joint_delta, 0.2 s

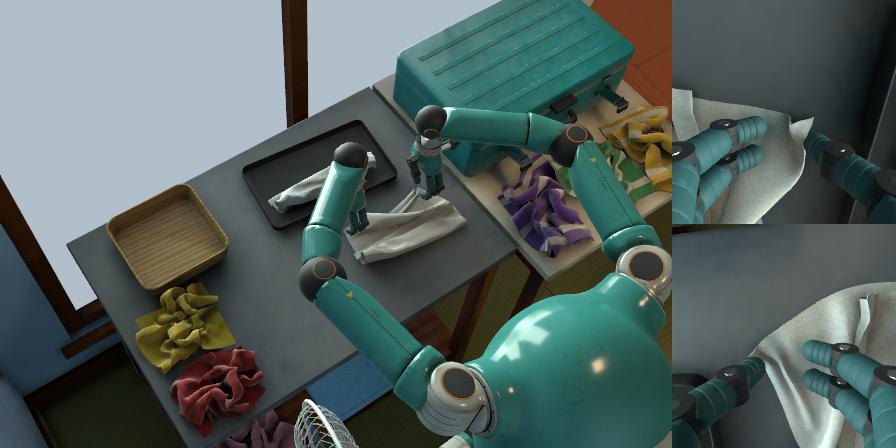R joints 114 45 -75 72 93 -91 -127, 607 -100 823, -3 -1 -100, -100 2 3, 26, tips 0 -22 146, 12 21 146, -12 21 147. L joints 115 43 -77 66 -87 89 48, 623 99 809, -3 0 -100, 100 -1 -3, 27, tips 0 23 146, 12 -20 146, -12 -22 147. Torso joints 350. Base. Camera -213 702 2466, 43 -29 -85, -53 -85 2

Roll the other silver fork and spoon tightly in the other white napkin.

R495498501503496508504501t500500500i500500500m500500500 L502504501508501502505499t500499500i500499500m500501500 B500500500
